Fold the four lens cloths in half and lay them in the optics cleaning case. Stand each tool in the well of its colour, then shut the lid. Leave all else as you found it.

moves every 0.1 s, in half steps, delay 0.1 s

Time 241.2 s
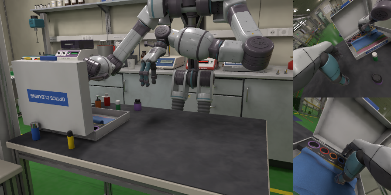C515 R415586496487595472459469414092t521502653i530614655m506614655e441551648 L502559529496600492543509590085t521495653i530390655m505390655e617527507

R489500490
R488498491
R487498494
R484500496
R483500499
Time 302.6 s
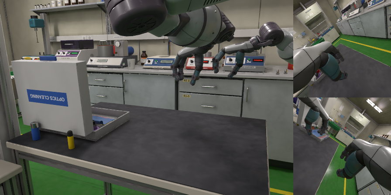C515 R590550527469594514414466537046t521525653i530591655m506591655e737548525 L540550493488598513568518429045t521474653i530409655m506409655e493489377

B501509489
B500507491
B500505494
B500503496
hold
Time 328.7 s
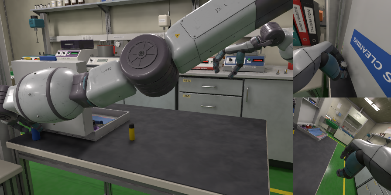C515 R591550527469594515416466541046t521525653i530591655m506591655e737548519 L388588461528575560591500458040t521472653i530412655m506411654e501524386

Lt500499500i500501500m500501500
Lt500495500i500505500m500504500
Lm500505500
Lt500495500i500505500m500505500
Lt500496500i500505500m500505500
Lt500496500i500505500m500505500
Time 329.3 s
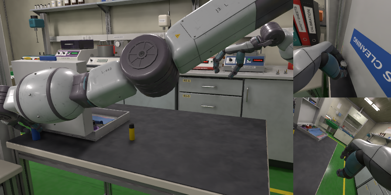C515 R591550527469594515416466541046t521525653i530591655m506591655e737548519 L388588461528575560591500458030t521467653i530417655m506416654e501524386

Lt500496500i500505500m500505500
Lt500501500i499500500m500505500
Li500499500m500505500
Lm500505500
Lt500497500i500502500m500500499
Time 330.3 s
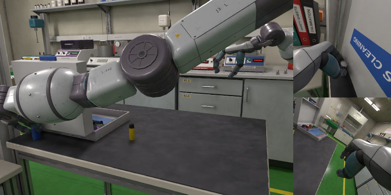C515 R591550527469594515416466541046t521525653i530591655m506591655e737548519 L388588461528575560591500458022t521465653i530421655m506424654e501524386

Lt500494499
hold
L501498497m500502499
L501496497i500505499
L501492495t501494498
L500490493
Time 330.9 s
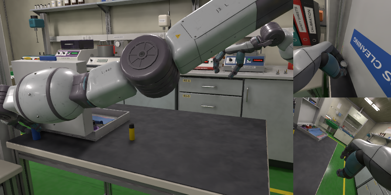C515 R591550527469594515416466541046t521525653i530591655m506591655e737548519 L388587461528575560591500458021t521465654i530421655m505425654e502524385

L500492493
L501494495t501493499
hold
hold
hold
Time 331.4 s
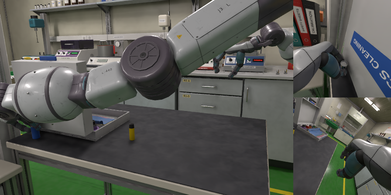C515 R591550527469594515416466541046t521525653i530591655m506591655e737548519 L388586459528575560591500458021t521464653i530421655m505425654e502525383

L513498490t501493498
L528498481
L547500470t501492498e534530412
L561498466502500499500i499505498
L570498461
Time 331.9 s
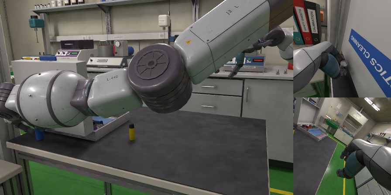C515 R590550527469594515416466541046t521525653i530591655m506591655e737548519 L396585455528575560591500458021t521464653i530421655m505425654e506529372

L574498461
L577498461
L578500463
L582500461
L585500459
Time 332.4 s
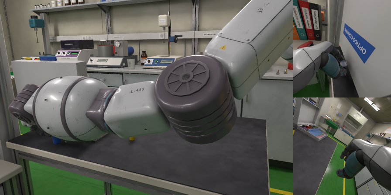C515 R591550527469594515416466541046t521525653i530591655m506591655e737548519 L416585445528575560591500458021t521464653i530421654m505425654e519533344

L585500459e554490415
L587500458e554488419
L586498461e558490426
L583500463e561492434
L577498466
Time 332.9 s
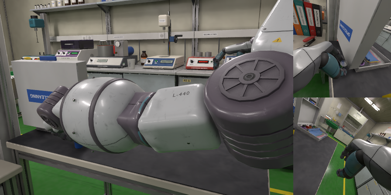C515 R591550527469594515416466541046t521525653i530591655m506591655e737548519 L437585435528575560591500458021t521464653i530421654m505425654e534530321

L571500467
L568498474
L568494481i500505499m501503499
L558492489502500499500
L548492495
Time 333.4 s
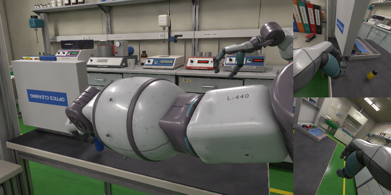C515 R591550527469594515416466541046t521525653i530591655m506591655e737548519 L458584427528575560591500458021t521464653i530421654m506425654e549529308

L531494498
hold
hold
hold
hold
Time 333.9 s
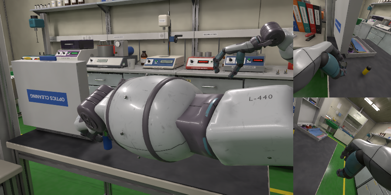C515 R591550527469594515416466541046t521525653i530591655m506591655e737548519 L464583427528574561591500458021t522464653i530421655m506425654e554528304

L504486502498498501500
L506472506497494502500
L510456508493488504500
L513448511491484505500
L514444515494482506500
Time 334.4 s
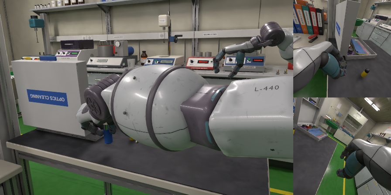C515 R590550527469594515416466541046t521525653i530591655m506591655e737548519 L465576428523577560593501464021t522464653i530421655m506425654e555526302

L512452516496480505500
L510460517498478504500
L511470519498476501500
L512474523500472500500
L512476528500470500500
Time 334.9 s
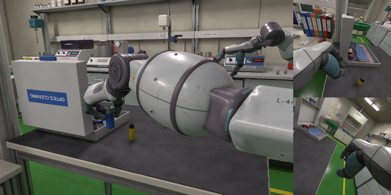C515 R591550527469594515416466541046t521525653i530591655m506591655e737548519 L467565432508579560599503484021t522464653i530421655m506425654e563536306

L513478530500468500500
L512478532500466500500e524570572
L510482533500464500500e519568579
L509486534500464500500e515564584
L510492536499466498500e511558586
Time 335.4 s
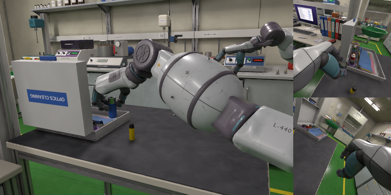C515 R591550527469594515416466541046t521525653i530591655m506591655e737548519 L469560439490579561599503512021t522464653i530421655m506425654e570555324

L510494536499466498500e508552588
L508498537500466500500e506546589
L506502538497468499500
L504502542497468499500
L501502546499466498500
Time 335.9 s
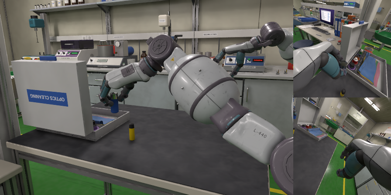C515 R591550527469594515416466541046t521525653i530591655m506591655e737548519 L470558449470579554589502546021t522464653i530421655m506425654e573568347

L501504548499464498500
L497502550498464501500
L493502551498466501500e489514607
L490502550499468498500e484506602
L487502549499470498500e482502599
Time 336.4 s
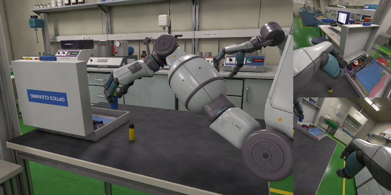C515 R591550527469594515416466541046t521525653i530591655m506591655e737548519 L469558461454579541569502572021t522464653i530421655m506425654e573576376

L484502547499470498500e483498594
L479502543497474499500
L475498540498478501500
L471502533500484500500
L464502530500488500500
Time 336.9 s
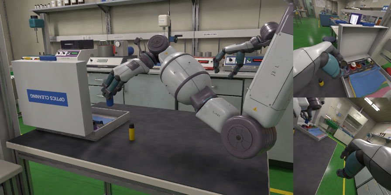C515 R591550527469594515416466541046t521525653i530591655m506591655e737548519 L463558472446579528549503587021t522464653i530421655m506425654e568574400

L447502529500492500500e464482542
L433506533500494500500e455478538
L419512536e450472541
L414516539500498500500e451470543
L429512533e459474536
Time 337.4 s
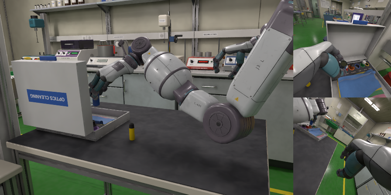C515 R591550527469594515416466541046t521525653i530591655m506591655e737548519 L446560480444579524543503590021t522464653i530421655m506425654e558569413

L449510523e470480525
L474504511501500502500
L492498502
hold
hold
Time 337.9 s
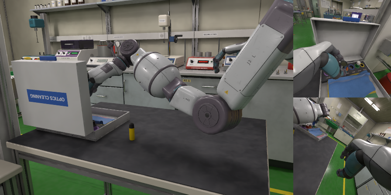C515 R590550527469594515416466541046t521525653i530591655m506591655e737548519 L436562485444579524543503590021t522464653i530421655m506425654e551564419

L483502503
L463504508
L440508512
L427512513
L427512511503500501500
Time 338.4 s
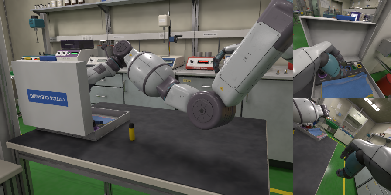C515 R591550527469594515416466541046t521525653i530591655m506591655e737548519 L429563486444579524543503590021t522464653i530421655m506425654e547562422

L438512504t502493498
L453514495e471484498
L465516488
L473520481
L475520482
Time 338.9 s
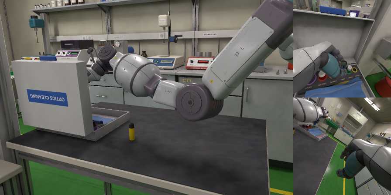C515 R591550527469594515416466541046t521525653i530591655m506591655e737548519 L414567486444579525542502591021t523464653i530421655m506426654e539556424

L481522483
L486524488
L493522492t500493499
L497522495
L501524497
